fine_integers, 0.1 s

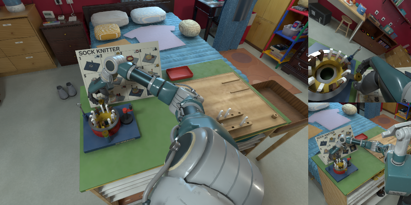R 567 -380 100, 0 0 -100, 82 57 0, 27, tips 16 26 124, 24 68 125, 6 69 125, -10 41 58, -22 41 52. Base. Head -60 48. Camera 92 -74 647, 34 -58 -74, -87 -50 0
56697,-38023,9975,14504,27847,-26,2750,1578,2571,12439,2368,6789,12498,578,6854,12503,-966,4117,5766,-2194,4094,5222,0,0,0,-10467,8331

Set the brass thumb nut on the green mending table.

56738,-37982,10003,20579,23686,67,2966,1537,2478,12441,2363,6805,12498,577,6914,12502,-968,4026,6377,-2094,3899,5674,-1,-3,2,-10464,8330
